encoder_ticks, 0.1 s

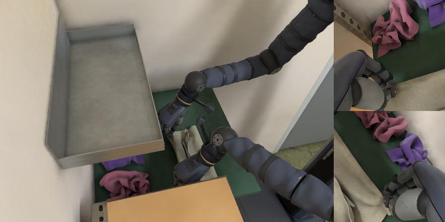R joints 9 16 -9 89 23 -60 -10, 545 -231 45, -1 -1 -100, 96 29 -1, 0, tips 14 49 121, 22 57 126, 4 50 123, -13 49 122, -28 51 109. L joints 49 5 -84 69 13 -70 83, 561 -39 46, 0 0 -100, -99 -11 0, 0, tips 15 -45 122, 19 -57 125, 4 -53 124, -13 -51 122, -28 -52 109. Torso joints 916. Camera 713 286 818, -18 -62 -76, -96 28 -1
2156,2227,1951,3065,2306,1362,1934,0,14,49,121,22,57,126,4,50,123,-13,49,122,-28,51,109,2604,2102,1093,2831,2197,1253,2995,0,15,-45,122,19,-57,125,4,-53,124,-13,-51,122,-28,-52,109,916

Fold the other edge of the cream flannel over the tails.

2149,2230,1953,3089,2305,1346,1941,0,19,72,108,19,35,117,4,46,121,-13,49,122,-28,51,109,2606,2116,1095,2867,2199,1237,2990,0,19,-72,107,19,-38,117,5,-47,121,-13,-50,122,-28,-52,109,916
